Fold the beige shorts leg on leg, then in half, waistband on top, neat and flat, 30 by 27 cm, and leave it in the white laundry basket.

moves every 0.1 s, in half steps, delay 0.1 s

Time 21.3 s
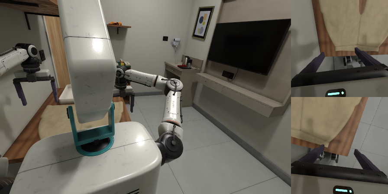C524 R469615435500600500592500540128e540559413 L365592412500600500592500540128e373544340

hold
B500500497
B500500489
B500500479
R503500501 B500500469
L503500501 B500500459
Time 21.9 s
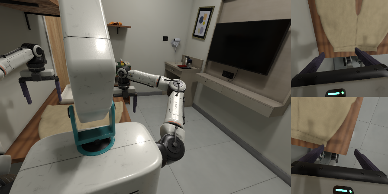C524 R474615435500600500593500536128e543559411 L370592417500600500593500536128e374544343

B500500450
B500500442
R502500499 L501500502 B500500435
B500500430
B500500426
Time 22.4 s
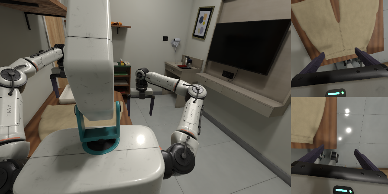C524 R502615432500600500599500515128e563559395 L396592437500600500599500515128e383544363

B500500424
B500500423
B500500423
B500500425
B500500428
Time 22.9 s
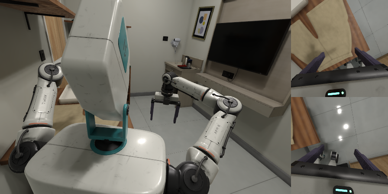C524 R537615419500600500599500485128e584559366 L438592455500600500599500486128e403544388

B500500433
B500500438
B500500446
B500500454
B500500463
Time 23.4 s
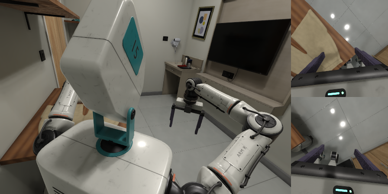C524 R562615402500600500593500462128e595559337 L474592460500600500593500462128e426544403

B500500473
R498500501 L498500501 B500500483
R497500504 L496500500
hold
hold
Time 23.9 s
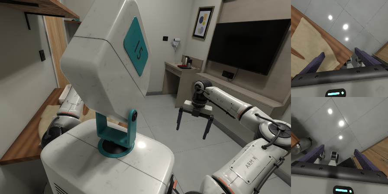C524 R568615395500600500590500455128e597559327 L484592459500600500590500456128e434544407

hold
hold
B500500496
B500500486
B500500472
R502500499 B500500457
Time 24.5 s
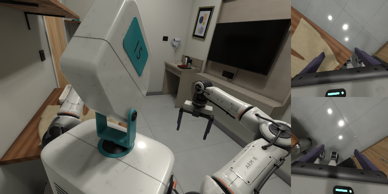C524 R570615394500600500589500454128e598559325 L487592459500600500589500454128e435544408

L504500498 B500500445
R501500497 B500500437
R501500497 B500500432
B500500430
L501500502 B500500432
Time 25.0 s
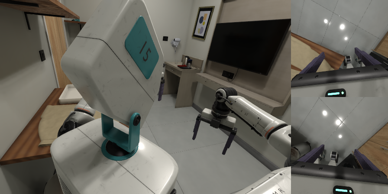C524 R586615372500600500577500436128e599559298 L519592453500600500577500436128e458544414

B500500437
L500500500 B500500445
B500500456
B500500470
R499500503 L498500501 B500500485
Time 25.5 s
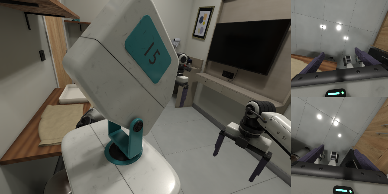C524 R598615345500600500561500420128e593559271 L551592440500600500561500421128e483544416

L495500503 B503500496
R499500503 L497500504 B510500501
B520500501
B531500500
B540500499
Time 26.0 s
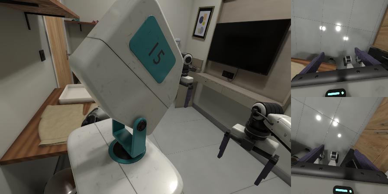C524 R602615345500600500559500419128e596559271 L557592441500600500559500419128e488544418

B547500499
B554500500
B559500500
B563500499
B566500499
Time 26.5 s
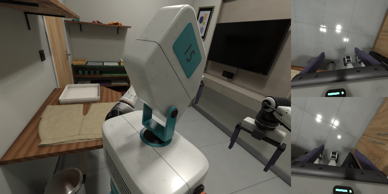C524 R624615361500600500558500419128e618559287 L579592457500600500559500419128e510544434

B566500499
B565500499
B563500500
B559500500
B554500499
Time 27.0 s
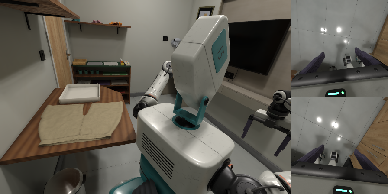C524 R654615382500600500558500419128e647559308 L609592478500600500558500419128e540544455

B547500499
B539500500
B530500500
B521500500
B511500500
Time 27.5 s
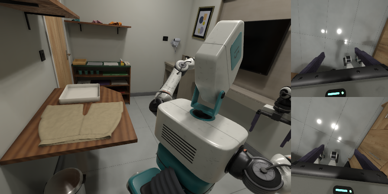C524 R674615396500600500558500419128e667559322 L630592492500600500558500419128e561544470

B504500501
B504500506
B510500513
B518500520
B525501526
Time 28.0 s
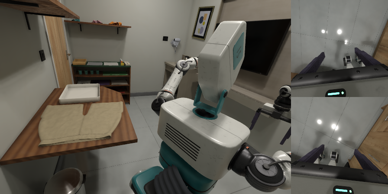C524 R677615401500600500560500420128e672559327 L631592496500600500560500420128e562544473

L498500501 B531501533
R499500503 B535501539
B540501544
B545502550
L499502503 B550503555
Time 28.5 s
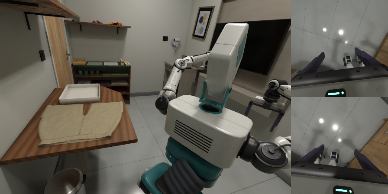C524 R684615428500600500570500428128e689559354 L626592516500600500570500429128e561544484

B554503560
B557503564
B561504568
R499500503 B564504571
B566505574
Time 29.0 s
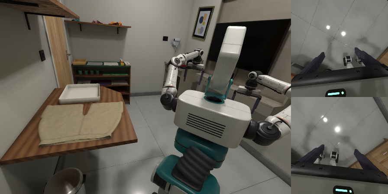C524 R688615478500600500585500447128e710559407 L610592550500600500585500447128e555544503

B568505576
B570505578
B571505579
B572505580
L497500499 B572505580
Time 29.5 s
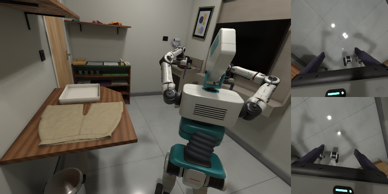C524 R676615539500600500597500474128e718559478 L581592585500600500597500474128e541544524

B571506580
B570506578
B568505576
B566504574
B564504572
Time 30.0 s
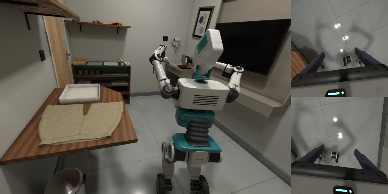C524 R645615596500600500600500504128e704559550 L540592611500600500600500505128e521544540

L500500500 B562504569
B558504565
B554503560
B550502555
R502500499 B545502551
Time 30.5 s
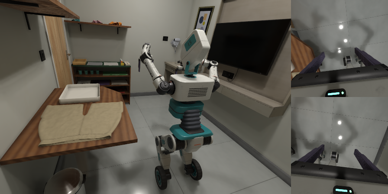C524 R607615635500600500595500530128e675559605 L502592622500600500595500530128e501544549

B540502545
B535501539
L503500501 B530501533
B525501527
B519500521
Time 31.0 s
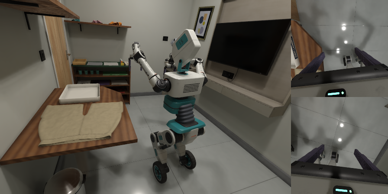C524 R577615654500600500589500546128e650559636 L476592624500600500589500546128e488544552

R502500499 B512500514
R504498500 L503498501 B506500507
B502500504
B500500507
B499500514
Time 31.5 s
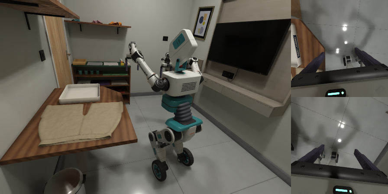C524 R569615658500600500587500550128e642559644 L469592623500600500587500550128e484544553

B500500522
R497500499 L499500498 B500500529
L499500498 B500500536
B500500542
L499498498 B501500548
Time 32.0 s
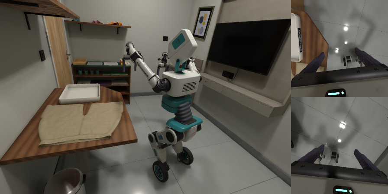C524 R557615655500600500582500558128e631559648 L461592611500600500582500558128e483544542

B501500554
B500500560
R499500498 L499500498 B500500565
B500500569
B500500573
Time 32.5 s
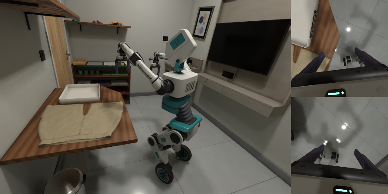C524 R531615645500600500567500574128e605559654 L447592581500600500567500574128e483544519

B500500576
B500500578
B500500580
B500500582
L501500497 B500500582
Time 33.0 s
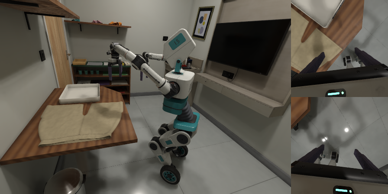C524 R501615623500600500543500590128e568559653 L439592537500600500542500591128e492544488

B500500582
L500500500 B500500581
B500500579
B500500577
B500500574
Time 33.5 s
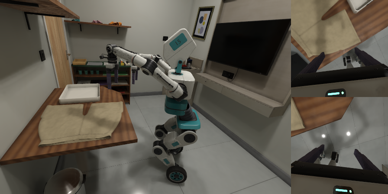C524 R477615591500600500512500599128e532559640 L445592490500600500512500599128e511544459

B500500570
B500500566
B500500562
B500500557
L499500503 B500500551
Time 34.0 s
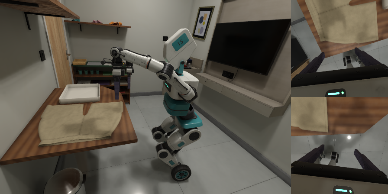C524 R466615559500600500486500599128e505559621 L461592453500600500485500599128e533544441

B500500545
B500500539
B500500532
B500500525
R499500503 B500500518
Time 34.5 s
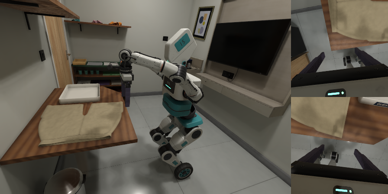C524 R463615537500600500469500595128e492559606 L476592433500600500469500595128e549544433

L498500501 B500500510
hold
L499500503
hold
hold
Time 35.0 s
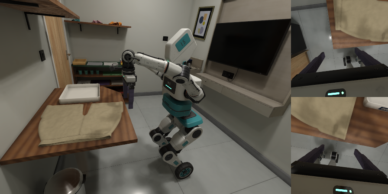C524 R463615533500600500466500594128e489559603 L480592429500600500466500594128e552544431

R496510497497502508492 L487520497497502508492
R493520495494502519481 L476540497494502519481
R490526494492502524500 L469552496492502524500e532512457
R488528495491504527468 L464556496491504527468e529524451
R487532496490504530500 L459562494490504530500
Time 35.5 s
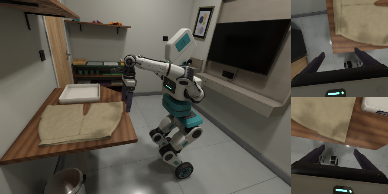C524 R462619533488599497467499595114e490560607 L475599429489599496467500594116e557545426

R487532493489504530486 L456564493491504531486
R487532493490504532500 L456566493490504534500
R487534491490504532487 L456570493489504535488
R487534493490504532500 L457568495490506534500e514536466
R488530495490504532489 L457566495490506532489e508548467
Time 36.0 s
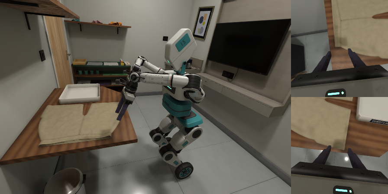C524 R458628531459591489472499596069e491563613 L463618427459591488471500596070e563552415

R489528492490504530500 L460560496491504531500e502550472
R490526494491504527492 L462554497492504529491e499550476
R491522496492502524500 L469546496493504526500e495544482
R493518495493502522500 L474540498493502522500
L486522498495502512500
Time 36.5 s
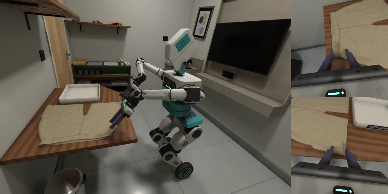C524 R455636529436575484475500597050e490567613 L453634426435575484475499597050e563565408

R498502501
L499498498
L499500498
R499502498 L499504498
R496512497e497500495 L496514497
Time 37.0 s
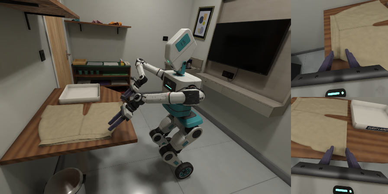C524 R454637529432571483476500597050e489568612 L451637426431571483476500597050e562567408

R493524499e495508491 L492524497
R490530498499500503500e493514495 L489530497
R492532497 L487528497501500502500
R492530497 L489528497
R492526497 L489526497
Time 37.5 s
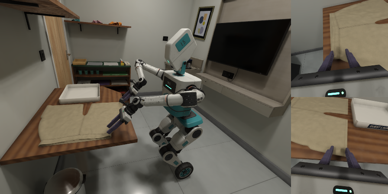C524 R453643528431570483476500597050e487571610 L448643425431571483476500597050e560570408

R496516500 L493518499
R498506501
hold
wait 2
R500502500 L500502500
L500506500
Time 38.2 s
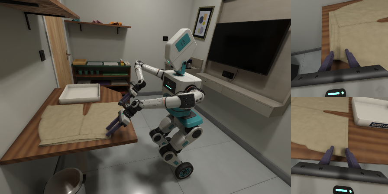C524 R451647528431570483476500597050e486573609 L447647425431571483476500597050e558573408

R500504500 L500510500
R500504500 L500508500
L500508500
R500504500
L502508499
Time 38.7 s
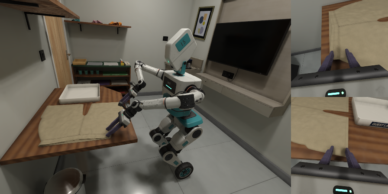C524 R451648528431570483476500597050e486573609 L447648425431570483476500597050e558574408

R499504498
R499504498 L500510500
R500506500
hold
R500506500
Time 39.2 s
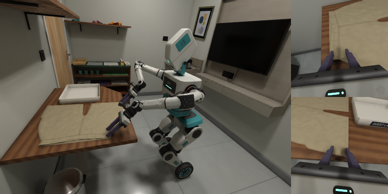C524 R451648528431570483476500597050e486574609 L447648425431570483476500597050e558574408

hold
hold
R500508500
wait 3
R500508500501500497495 L502510499501500497495
hold
hold
L500510500502498499500
hold
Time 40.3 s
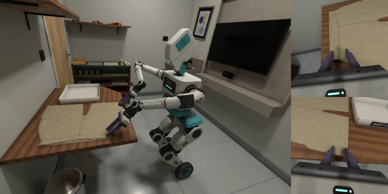C524 R451648528430570483476500597045e486574609 L447648425431570483476500597045e558574408

hold
R500508500499500498495 L500510500502500499495
hold
hold
hold
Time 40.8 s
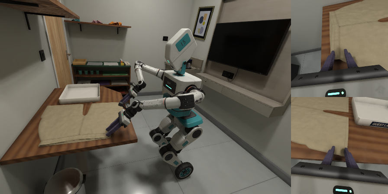C524 R451648528430570483476500597040e486574609 L447648425431570482475500597040e558574408

R500510500501500497495 L500512500501502497495
R500508500
R500508500501500497497
R500508500501500497490
hold
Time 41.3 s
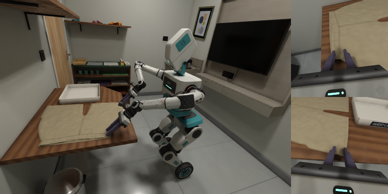C524 R451648528431570483476500597026e486574609 L447648425431570483476500597035e558574408

R501508502499500498509
hold
L501510502
hold
hold
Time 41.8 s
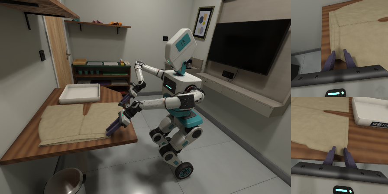C524 R451648528430570482476501597035e486574609 L447648425431570483476500597035e558574408

hold
L501512502
hold
hold
R500510500501500497495 L501512502502500499495
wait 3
R501508502 L501512502503500496497
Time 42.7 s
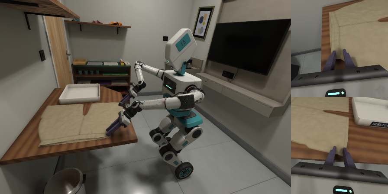C524 R451648528430570482476500597030e486574609 L447648425430569482476500597031e558574408

hold
R500510500501500497495 L501512502501500497497
hold
hold
R501508502
R501508502501500497495 L501512502502500499495
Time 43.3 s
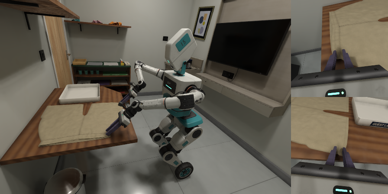C524 R451648528430570483476500597025e486574609 L447648425431570482475501597025e557574408

hold
hold
hold
R500508500499500498495 L503512501503500496494
hold
